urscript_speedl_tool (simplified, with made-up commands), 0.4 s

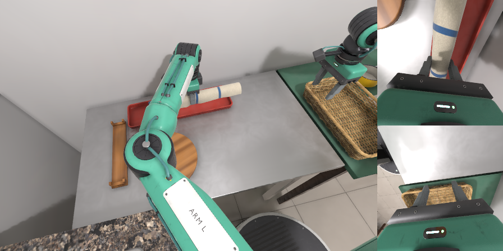R 427 477 441, 0 100 0, -25 0 97, 60. L -28 577 520, 0 100 0, -21 0 98, 41. Camera 1477, -6 84 55, 100 7 0

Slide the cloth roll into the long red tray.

right: speedl(in_tool([-0.001, 0.000, 0.000, 0.00, 0.00, 0.00]), a=5)
right: rq_move(117)
left: speedl(in_tool([0.054, 0.016, 0.022, 0.00, 0.00, 0.00]), a=5)
left: rq_move(181)
